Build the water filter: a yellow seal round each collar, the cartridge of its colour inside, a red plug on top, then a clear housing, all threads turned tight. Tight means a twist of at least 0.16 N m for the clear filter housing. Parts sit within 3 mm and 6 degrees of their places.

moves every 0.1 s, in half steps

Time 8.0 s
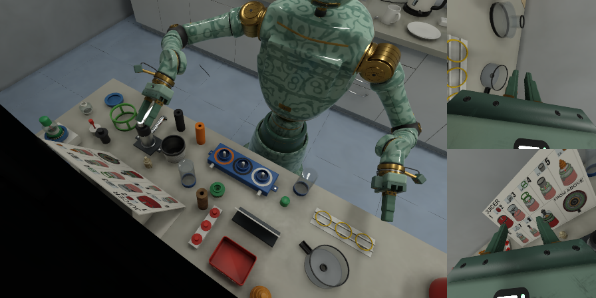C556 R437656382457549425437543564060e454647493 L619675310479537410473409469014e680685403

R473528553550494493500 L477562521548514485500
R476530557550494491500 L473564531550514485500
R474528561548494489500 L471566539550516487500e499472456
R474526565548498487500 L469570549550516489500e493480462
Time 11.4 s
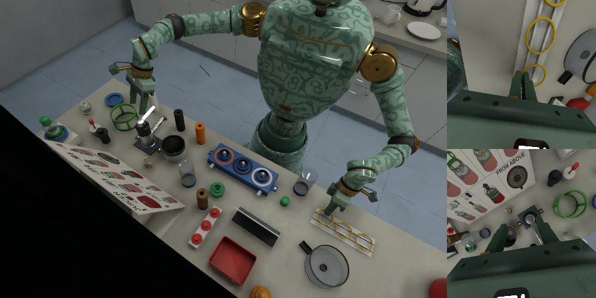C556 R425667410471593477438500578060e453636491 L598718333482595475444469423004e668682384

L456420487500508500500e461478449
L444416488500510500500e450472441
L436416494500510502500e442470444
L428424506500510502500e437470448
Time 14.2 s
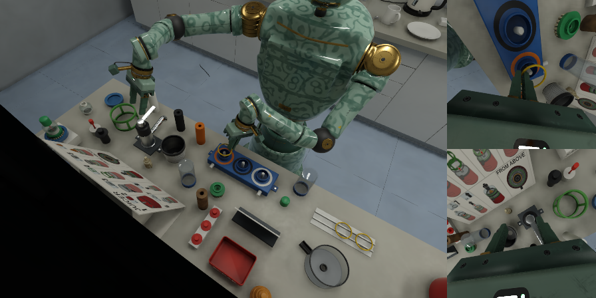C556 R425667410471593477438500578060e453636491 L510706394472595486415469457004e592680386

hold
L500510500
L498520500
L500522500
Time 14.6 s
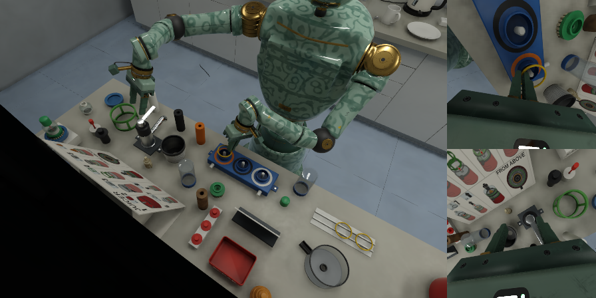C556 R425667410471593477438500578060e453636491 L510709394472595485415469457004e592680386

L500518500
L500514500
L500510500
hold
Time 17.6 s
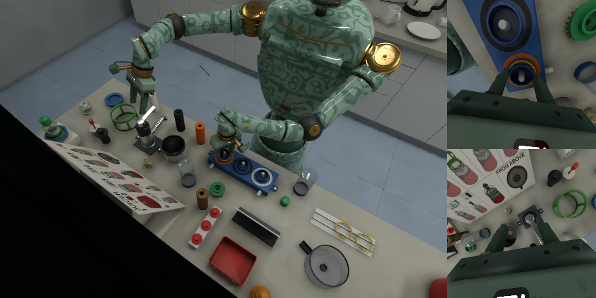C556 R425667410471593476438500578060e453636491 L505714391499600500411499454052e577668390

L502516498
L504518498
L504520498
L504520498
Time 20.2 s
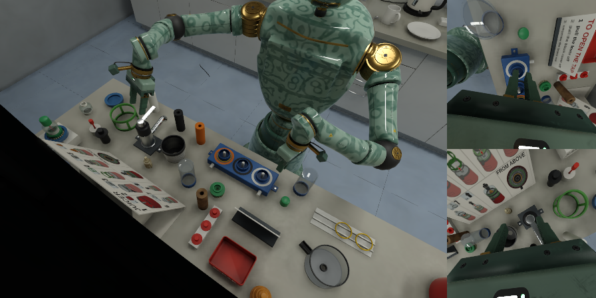C556 R425667410471593476438500578060e453636491 L555686357487599489426483435013e629659357

L599478445494488504500e602490499
L601490445496490504500
L601500445496490504500
L601514447494490504500
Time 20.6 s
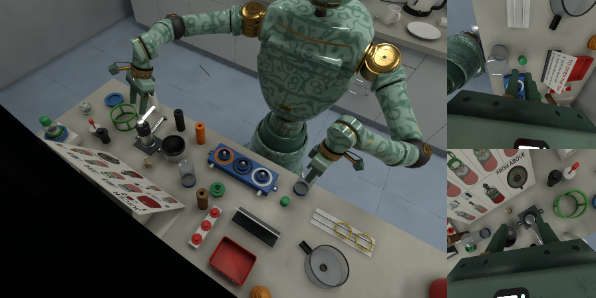C556 R425667410471593477438500578060e453636491 L576684346484598485432479430013e652658359

L599528449494490504500e595516543
L595542451494490502500e585522552
L589552454494490502500
L583560458494490502500
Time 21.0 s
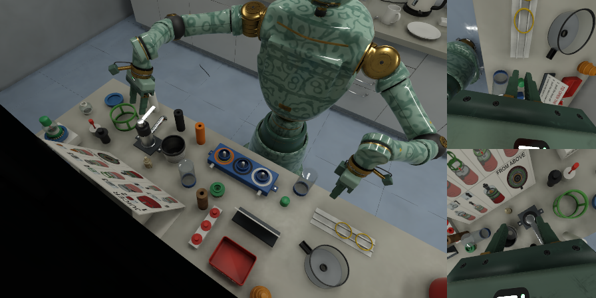C556 R425667410471593476438500578060e453636491 L594691337483597481437475427013e671662370

L581566460494490502500
L573566462494490502500
L563562468494492502500
L547552475496494502500
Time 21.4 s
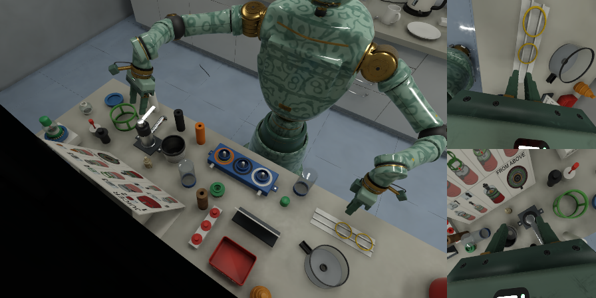C556 R425667410471593477438500578060e453636491 L612706328482595476443470423013e683663380

L534540483498494500500
L518522492498496500500
L504508498
hold
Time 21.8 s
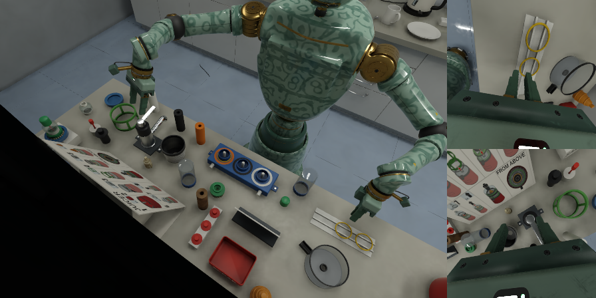C556 R425667410471593477438500578060e453636491 L617712325482595475445469422013e685664383

hold
hold
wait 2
L500498502e498506502
hold
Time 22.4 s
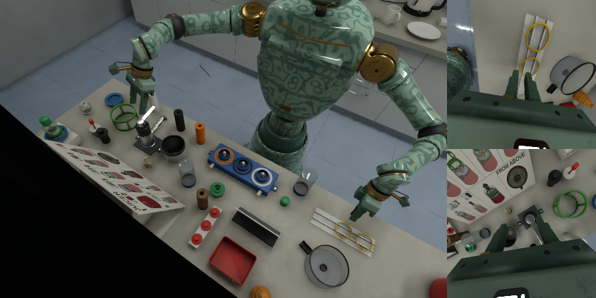C556 R425667410471593477438500578060e453636491 L616712326482595475445469422013e684665383

hold
hold
L498512498500498500500
L496526496500496500500
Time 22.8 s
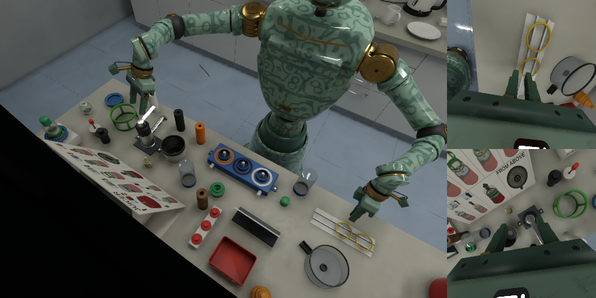C556 R425667410471593477438500578060e453636491 L616714325483595475446469422013e684665383

L494534494
L494534492500498500500
L496530492
L496526494
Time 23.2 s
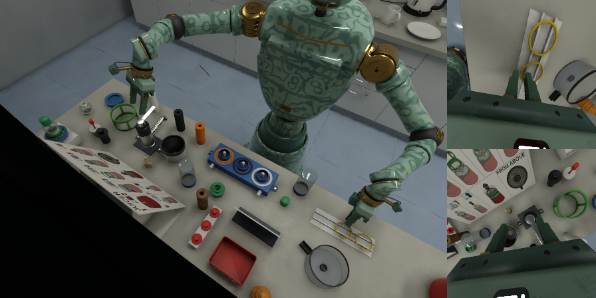C556 R425667410471593477438500578060e453636491 L615720324483595475447469421013e681670384

L496520496
L498514496
L500508498500498500500
hold
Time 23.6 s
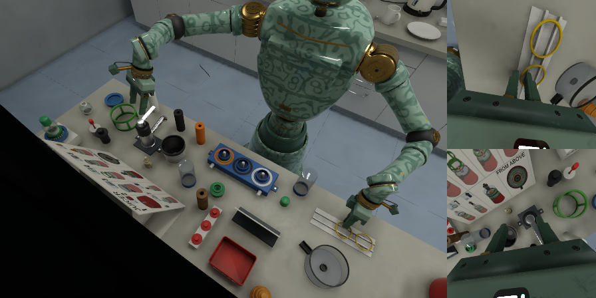C556 R425667410471593477438500578060e453636491 L614724323483595475448469421013e679672384

hold
hold
L500498500500500500486
hold
hold
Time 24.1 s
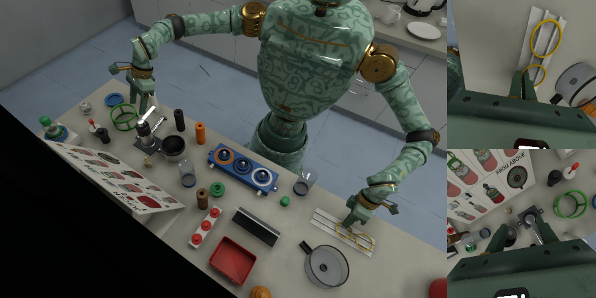C556 R425667410471593477438500578060e453636491 L614724323483595474448469421004e679672384

hold
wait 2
L492478502500502502500
L480454505498506502500e496492488
L458440509498508500500
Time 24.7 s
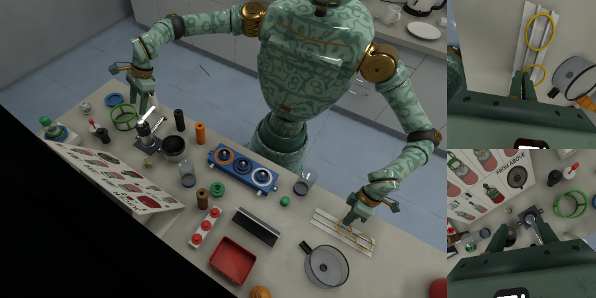C556 R425667410471593477438500578060e453636491 L611717324482595474446468422004e679671383

L434436512498512500500
L420434516500514502500
L416434518500514502500
L417436522500514502500e437502460
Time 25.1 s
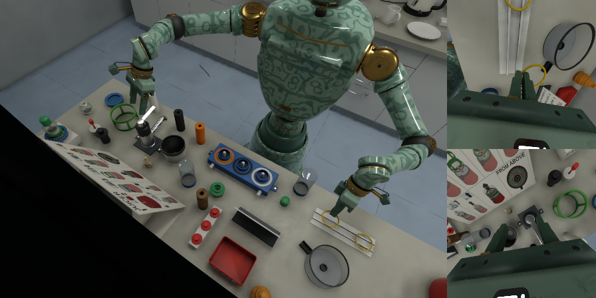C556 R425667410471593477438500578060e453636491 L594703327479595475439467428004e670670374

L417440524500514502500e431500462
L415444530500514502500e429494462
L413446536498514500500e429488462
L413456546500514500500e427490468
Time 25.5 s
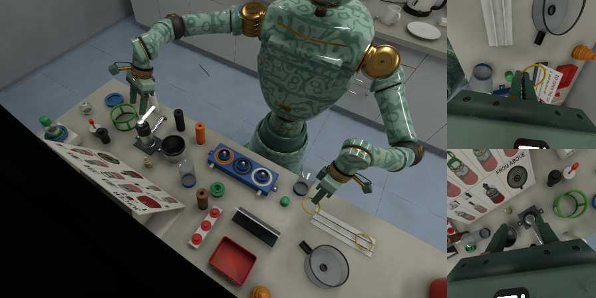C556 R425667410471593477438500578060e453636491 L576691333476594476432467435004e655669366

L413468554500514500500e427492476
L418484564500514500500e432500486
L422498572500514500500e432508494
L426512576502514500500e436516504
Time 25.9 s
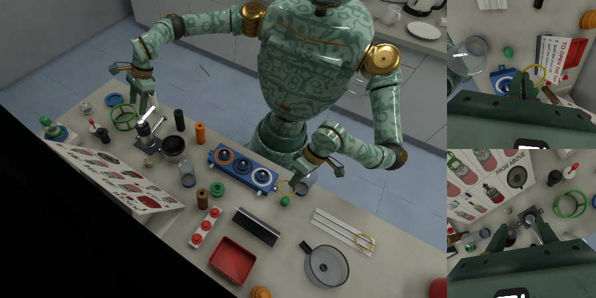C556 R425667410471593477438500578060e453636491 L560689345475594478426467442004e639669362

L428522578502514500500e438520510
L432528580502514500500e438526518
L434532580502514500500e439530524
L436534578502512500500e439530528
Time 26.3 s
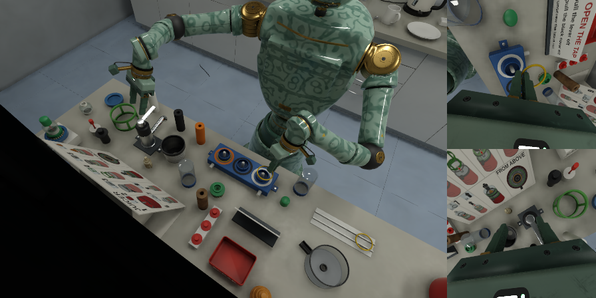C556 R425667410471593477438500578060e453636491 L543696364473595482419468450004e625674366

L438536576502512500500e441528534
L442536570502512500500e447528535
L450534561502512500500
L461530549500510500500
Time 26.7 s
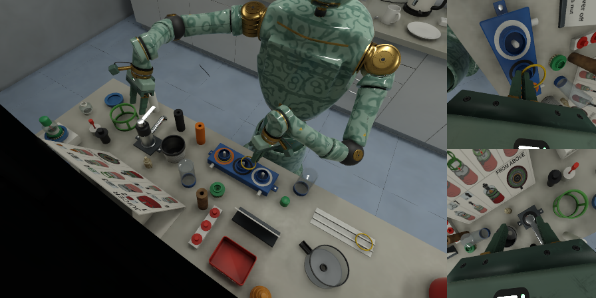C556 R425667410471593477438500578060e453636491 L531703378473595486415469457004e613679373

L473524535500508500500
L486514518
L496504508
hold
hold
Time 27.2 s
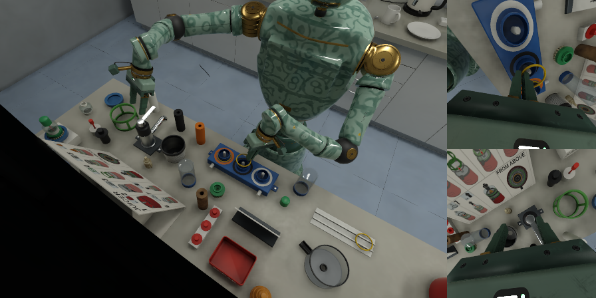C556 R425667410471593477438500578060e453636491 L528706382472595487414469459004e610681376

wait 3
L502498498
hold
L502500500
hold
hold
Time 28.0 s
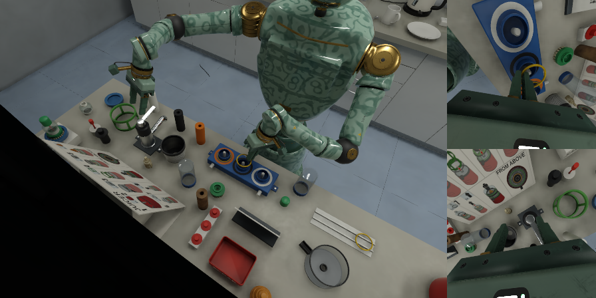C556 R425667410471593477438500578060e453636491 L529706381472595487414469459004e610681375

L502510502
L502522502
L500526502
L500520502
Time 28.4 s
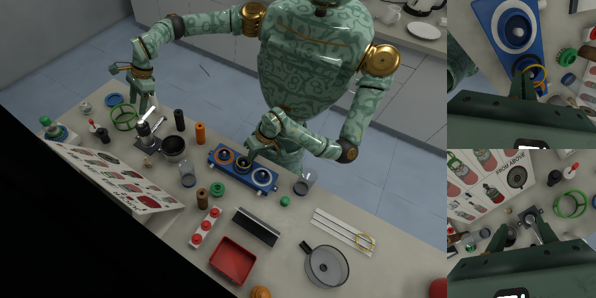C556 R425667410471593477438500578060e453636491 L529709382472595487414469460004e611683377

L500514502
L502510500
hold
L500500500500500500510
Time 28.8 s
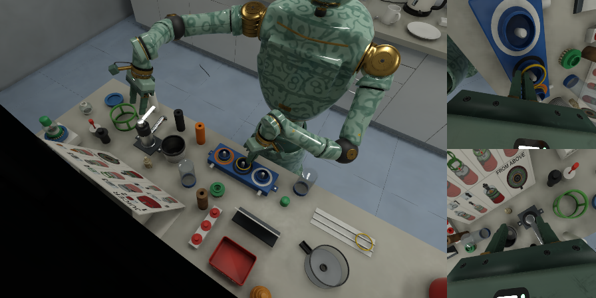C556 R425667410471593477438500578060e453636491 L529712382472595487414469460004e612684378

L500498502500500500508
hold
hold
L500496500502500498500
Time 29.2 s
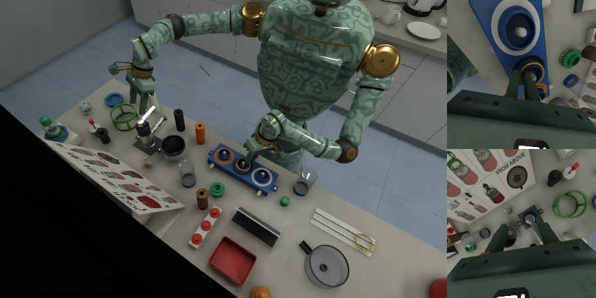C556 R425667410471593477438500578060e453636491 L529712382472595487414469460012e612684378

L500478500508500488500
L500460502511500478500e453460481
L496468500513502472500e443452482
L490490498515502470524e446454487
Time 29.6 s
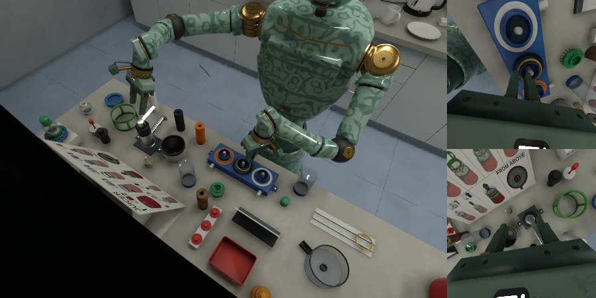C556 R425667410471593477438500578060e453636491 L528707382486599494411484458012e604677374

L482500492513500476500e448462497
L476502491508500484537
L480504491504500492500
L486506494
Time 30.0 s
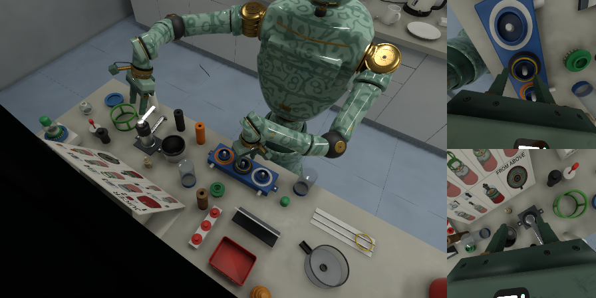C556 R425667410471593477438500578060e453636491 L524707379500600500410500457051e595671375

L492514496500500500500
L498520500
L500514500
hold
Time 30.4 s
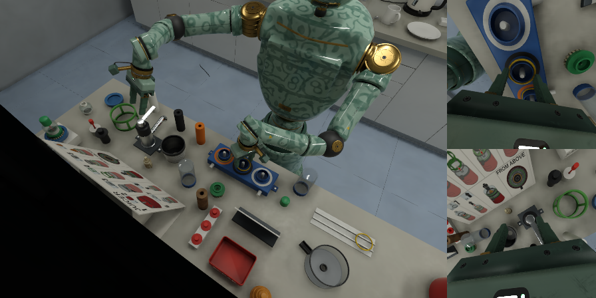C556 R425667410471593477438500578060e453636491 L523711379500600501410500457051e594672377

hold
hold
hold
L502498498498536502500
L502498498498574502500
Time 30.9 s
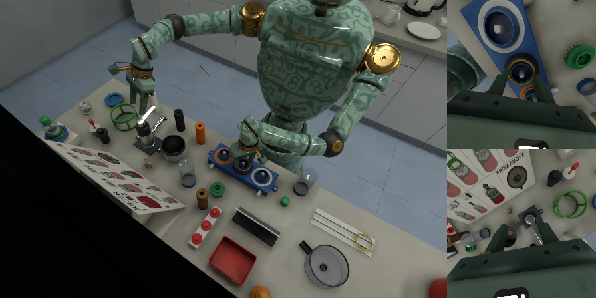C556 R425667410471593477438500578060e453636491 L523710379500600500403500474051e594672377

L500498498498588502500e496508512
L500498500500590502500
L502500502498590502500
L502500502498588502500
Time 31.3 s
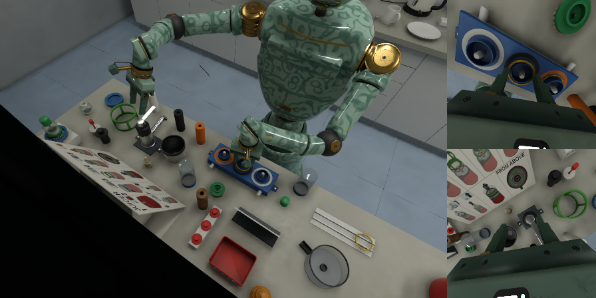C556 R425667410471593477438500578060e453636491 L523710379500600500408500539051e593674379

L500498500498588502500e496510512
L500498500498584502500
L500500500498552502500e500500498
L500498500500520500500
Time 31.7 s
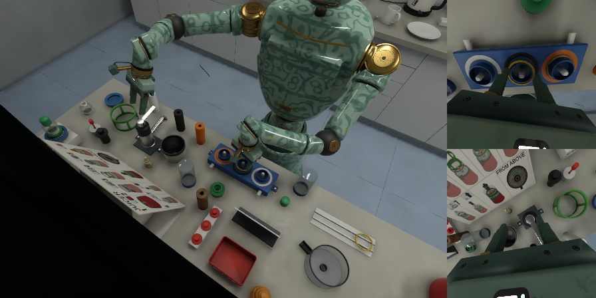C556 R425667410471593477438500578060e453636491 L523710379500600500436500577051e593675380

L502498500
hold
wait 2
L500506500
L500516502
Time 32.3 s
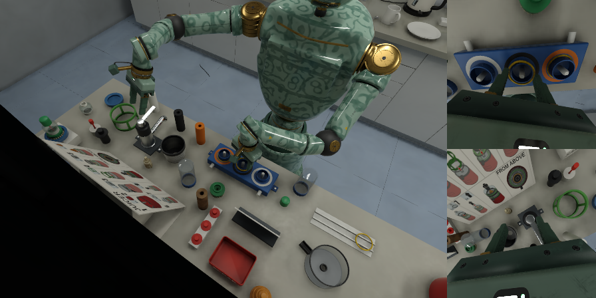C556 R425667410471593477438500578060e453636491 L523711378501600500437500578051e593675379

L502522502
L502524502
L504528502
hold
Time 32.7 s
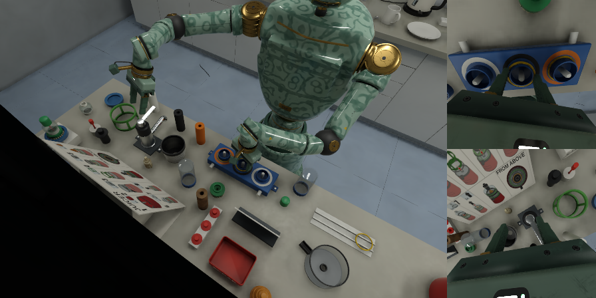C556 R425667410471593477438500578060e453636491 L523713379500600500437499578051e593676381

L504518500
L504518500
L504520500
L504520500
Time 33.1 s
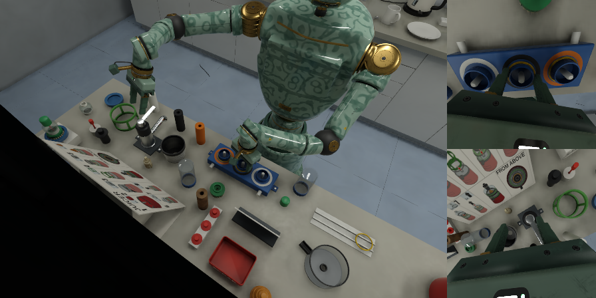C556 R425667410471593476438500578060e453636491 L523714379500600500437500578051e593677381

L504520500
L504520500
L504522500
L504524500
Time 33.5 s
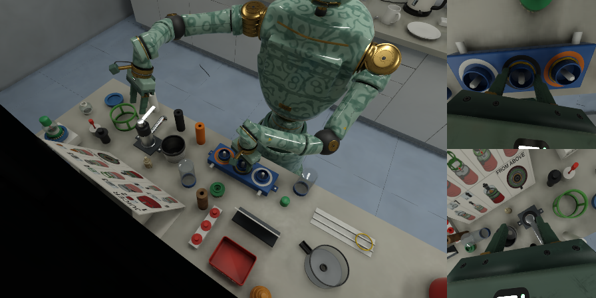C556 R425667410470593476438500578060e453636491 L523715379500600500437500578051e593677382

hold
L504524500502498500500
hold
hold
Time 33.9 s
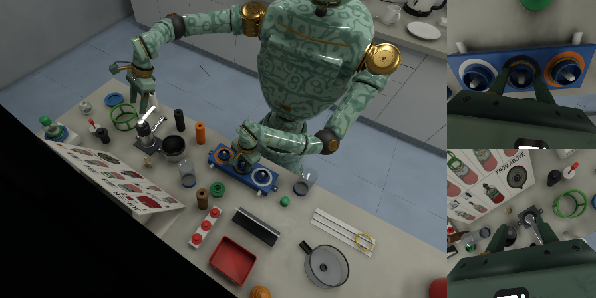C556 R425667410471593476438500578060e453636491 L523715379500600499437501578051e593677382

L502484500502500500500
L504468500502498500500
L508454494502494502500
L516450486502488502500e515468462
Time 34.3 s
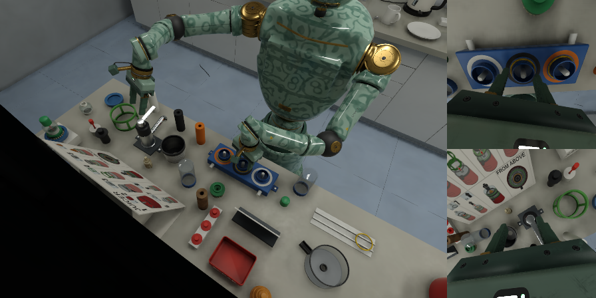C556 R425667410471593476438500578060e452636491 L524709378500600500435500576051e594674378

L529450465502478504500e533460447
L543456445502468506481
L552458437504464506500
L558458434504464506478
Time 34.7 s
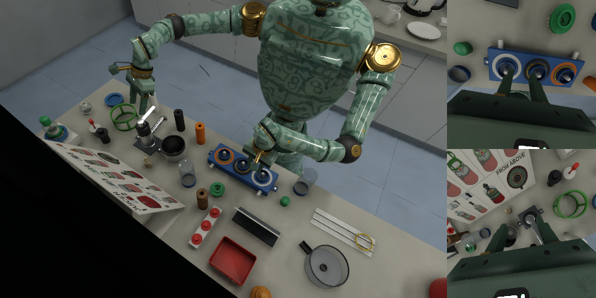C556 R425667410471593477438500578060e453636491 L533699366495600501419495558018e603667368

L560458432502464506500
L562462432502464506500
L564466434502464506500e567482472
L566468436502464506500e569486480
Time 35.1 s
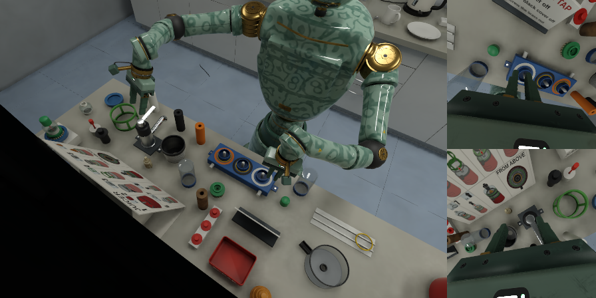C556 R425667410471593477438500578060e453636491 L547692352490599500407490534014e618662360

L570474438502464506500e572488484
L574478440502464506500
L577486446502464506500
L581492450500464508500
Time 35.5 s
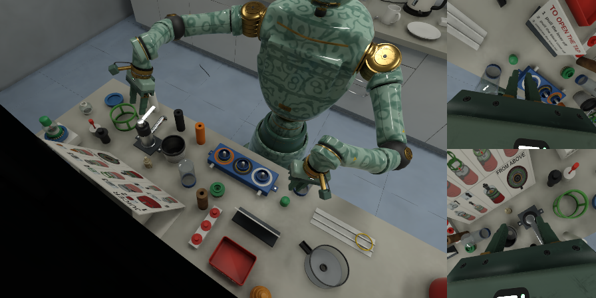C556 R425667410471593477438500578060e453636491 L563688339484599498402484508014e635660357

L583500456500464508500
L587506460500464506500e581506518
L587514466500464506500
L585520470500464506500
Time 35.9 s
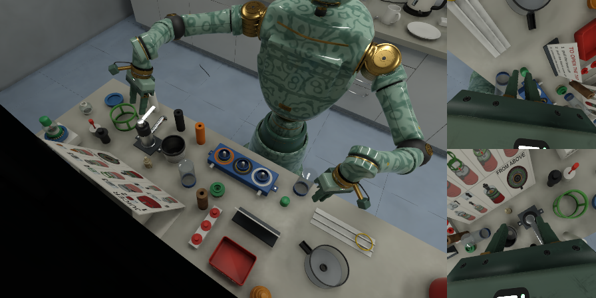C556 R425667410471593477438500578060e453636491 L581690331480598493404479481014e653661361

L587526472500462506500
L587530474500462506500
L587532474500464504500
L587534474498464504500
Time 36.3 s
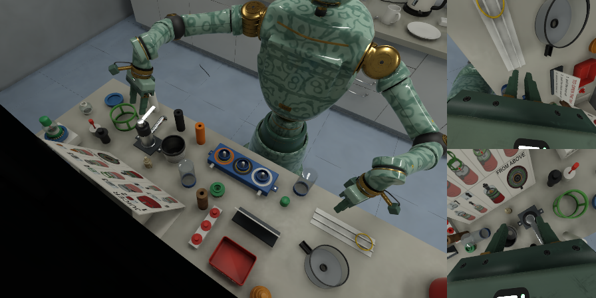C556 R425667410471593477438500578060e453636491 L598695326478597488412475459014e670660368

L587536476498464504500e567490542
L587538476498464504500
L585538476498464504500
L583538476498464504500
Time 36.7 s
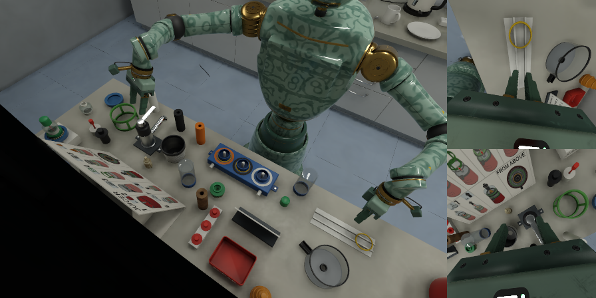C556 R425667410471593477438500578060e453636491 L616704321479596481428472437014e684657377

L575536478498466502500
L563532480498470502500
L546526485498476502500
L532520489498482500500
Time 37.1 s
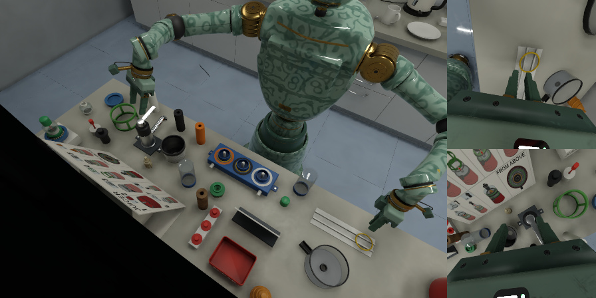C556 R425667410471593477438500578060e453636491 L631711317482595475445469422014e691652382

L518510496500490500500
hold
hold
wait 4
L498500502
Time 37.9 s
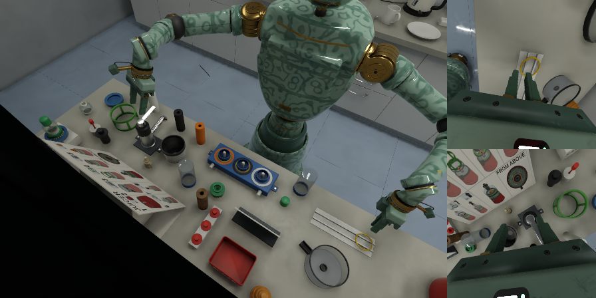C556 R425667410471593477438500578060e453636491 L632712316482595475448469421014e691651383

hold
hold
hold
L498512498
L498526494498500498500
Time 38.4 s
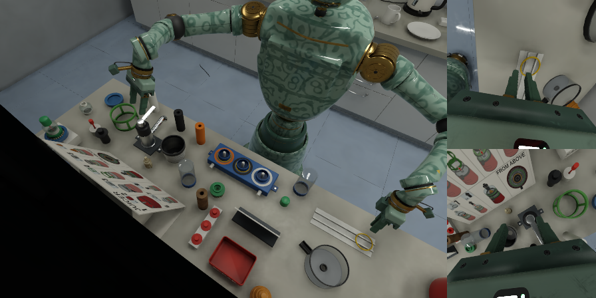C556 R425667410471593477438500578060e453636491 L632713316482595475447469421014e691653383

L496534490
L494532490
L496532492
L496526492
